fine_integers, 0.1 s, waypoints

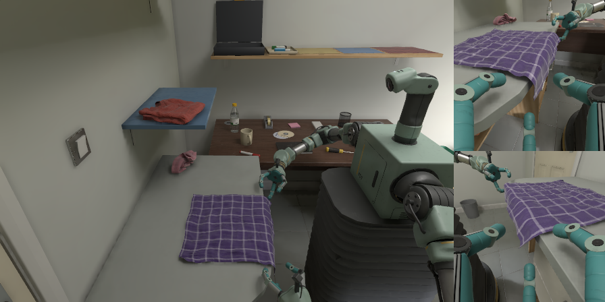R 398 -222 792, 34 91 -22, 79 -41 -46, 74, tips 0 -45 147, 39 22 147, -39 23 147. L 414 217 789, 32 -92 -21, -80 -39 46, 74, tips 0 45 147, 39 -22 147, -39 -23 147. Base. Camera 535 768 1543, 5 -88 -48, -100 -5 -2
39843,-22241,79181,-17881,-6770,-10150,7415,0,-4515,14680,3886,2216,14673,-3914,2289,14665,41368,21708,78885,17726,-6966,10000,7390,0,4488,14687,3851,-2213,14679,-3938,-2289,14656,0,0,0

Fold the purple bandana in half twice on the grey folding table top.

40161,-20493,78407,-17824,-6696,-10117,7539,0,-4533,14681,3921,2226,14677,-3992,2308,14662,42609,19933,78072,17677,-6909,10004,7473,0,4506,14688,3889,-2218,14678,-3977,-2281,14704,64,-11,0
